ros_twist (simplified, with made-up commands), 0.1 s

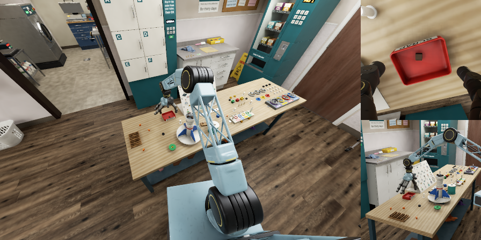R 869 184 85, 0 0 -100, 5 100 0, 125, tips 0 -74 180, 30 123 159, 0 74 181, -30 124 157. Base. Camera 19 192 876, 67 -10 -74, -14 -99 0

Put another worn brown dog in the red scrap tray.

twist: {linear: {x: 0.000, y: 0.000, z: 0.000}, angular: {x: 0.00, y: 0.00, z: 0.00}}
gripper: {position: 0.152}
thumb: {thumb_x: 0.000, thumb_y: -0.021, thumb_z: -0.009}
index: {index_x: 0.000, index_y: 0.000, index_z: 0.000}
middle: {middle_x: 0.000, middle_y: 0.024, middle_z: -0.007}
ring: {ring_x: 0.000, ring_y: 0.000, ring_z: 0.000}
cmd_vel: {linear: {x: 0.000, y: 0.000}, angular: {z: 0.00}}
